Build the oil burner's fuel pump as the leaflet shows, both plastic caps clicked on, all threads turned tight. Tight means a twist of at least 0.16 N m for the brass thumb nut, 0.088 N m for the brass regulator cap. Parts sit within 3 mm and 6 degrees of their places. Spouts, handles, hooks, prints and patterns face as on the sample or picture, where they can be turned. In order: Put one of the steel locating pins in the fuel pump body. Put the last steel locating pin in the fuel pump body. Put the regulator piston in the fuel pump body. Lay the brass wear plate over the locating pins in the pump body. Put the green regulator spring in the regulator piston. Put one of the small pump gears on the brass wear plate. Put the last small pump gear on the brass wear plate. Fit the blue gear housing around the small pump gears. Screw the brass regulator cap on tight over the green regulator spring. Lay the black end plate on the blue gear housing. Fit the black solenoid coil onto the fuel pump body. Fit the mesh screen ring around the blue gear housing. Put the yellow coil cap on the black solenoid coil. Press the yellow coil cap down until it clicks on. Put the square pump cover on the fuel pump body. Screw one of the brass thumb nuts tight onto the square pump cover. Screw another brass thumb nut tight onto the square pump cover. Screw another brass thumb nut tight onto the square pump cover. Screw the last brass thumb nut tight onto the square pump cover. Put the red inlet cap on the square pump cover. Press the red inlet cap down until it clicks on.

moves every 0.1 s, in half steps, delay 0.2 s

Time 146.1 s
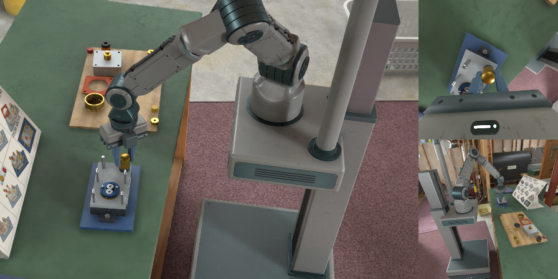C543 R464805545500600500589500545028e529687539

R500502500500542500500
R500502500500522500500
hold
hold
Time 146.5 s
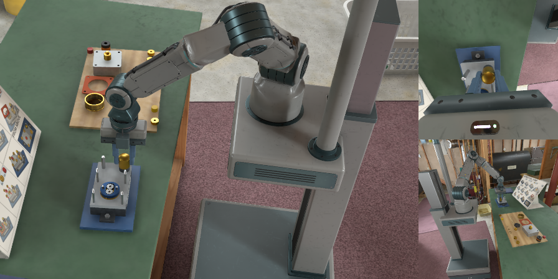C543 R464805545500600500600500499028e531690534

R500502500499528498500
R500502500499558498500
R500502500499574498500
R500502500499570498500e513522476
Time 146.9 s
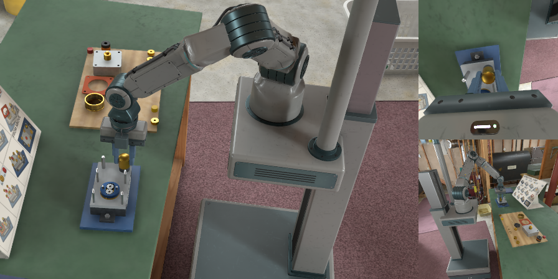C543 R464805545500600500599500489028e531691533

R500502500499544498500
R500502500500518500500
hold
hold
